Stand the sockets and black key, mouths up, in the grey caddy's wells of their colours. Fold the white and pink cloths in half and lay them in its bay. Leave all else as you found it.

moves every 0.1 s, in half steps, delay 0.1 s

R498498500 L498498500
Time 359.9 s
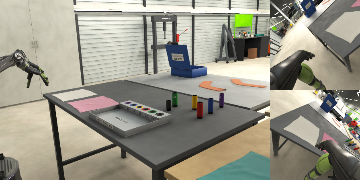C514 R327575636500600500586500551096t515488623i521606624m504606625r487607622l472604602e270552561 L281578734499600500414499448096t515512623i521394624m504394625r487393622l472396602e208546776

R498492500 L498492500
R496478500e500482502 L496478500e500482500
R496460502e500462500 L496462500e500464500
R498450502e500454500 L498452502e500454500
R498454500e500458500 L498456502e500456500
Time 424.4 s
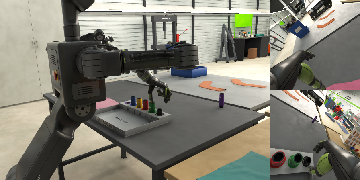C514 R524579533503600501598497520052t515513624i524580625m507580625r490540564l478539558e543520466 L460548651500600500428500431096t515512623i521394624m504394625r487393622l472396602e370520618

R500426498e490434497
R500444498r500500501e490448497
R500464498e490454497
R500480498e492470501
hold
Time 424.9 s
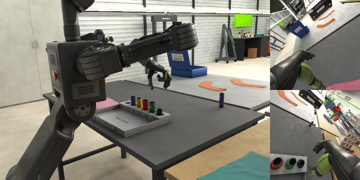C514 R524562533502600501598497520052t515513624i524580625m507580625r490540566l479539560e541503464 L460548651500600500428500431096t515512623i521394624m504394625r487393622l472396602e370520618

hold
hold
hold
B501501501
B508505506
B521513516
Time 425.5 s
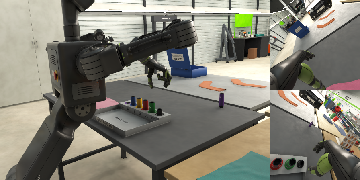C514 R524561533502600501598497520052t515513624i524580625m507580625r490540566l479539560e541502465 L460548651500600500428500431096t515512623i521394624m504394625r487393622l472396602e370520618

B533522526
R507504511498500500500 B540527531
B541527530
B535522526
B522514517
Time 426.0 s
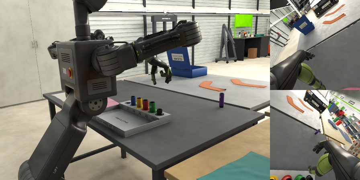C514 R530562560503600500596497529052t515513624i524580625m507580625r490540566l479539560e552502493 L455549672500600500434500425096t515512623i521394624m504394625r487393622l472396602e369520630

hold
hold
hold
hold
hold
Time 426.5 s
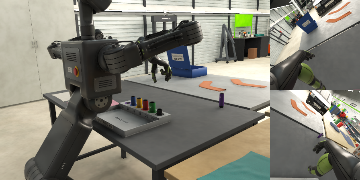C514 R530561566503600502595497532052t515513624i524580625m507580625r490540566l479539560e555502502 L452547676501600501437501423096t515512623i521394624m504394625r487393622l472396602e367520634

hold
hold
hold
hold
hold
